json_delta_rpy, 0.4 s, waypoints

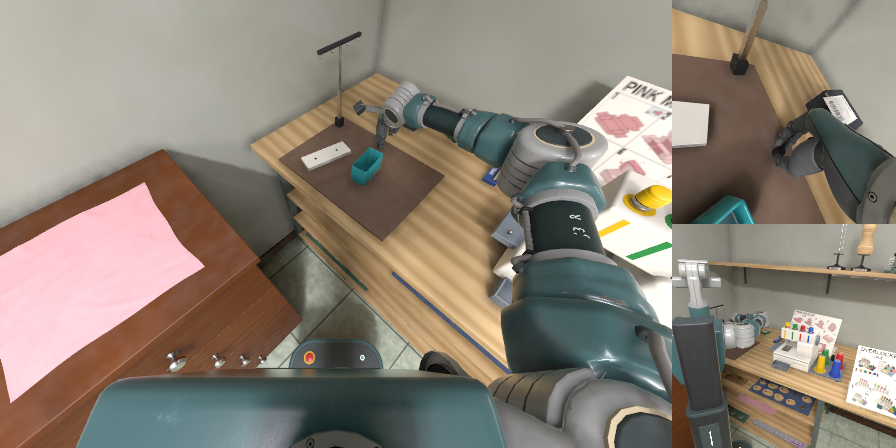R 750 -154 30, 1 0 -100, 100 -8 1, 10, tips 14 35 125, 24 59 126, 6 60 125, -10 40 63, -21 39 56. Base. Head 0 59. Camera 122 -3 536, 51 0 -86, 0 -100 0

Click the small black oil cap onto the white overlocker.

{"arm": {"position": {"x": 0.6, "y": -0.1, "z": 5.9}, "grip": 0.00, "thumb": {"thumb_x": 2.1, "thumb_y": 8.0, "thumb_z": -2.5}, "index": {"index_x": -1.0, "index_y": -5.1, "index_z": -2.0}, "middle": {"middle_x": 0.0, "middle_y": -2.5, "middle_z": -1.0}, "ring": {"ring_x": 0.0, "ring_y": 1.0, "ring_z": -3.1}, "little": {"little_x": 0.3, "little_y": 1.8, "little_z": -3.4}}, "base": {"forward": -0.1, "left": 0.1, "turn_left": 0.0}}
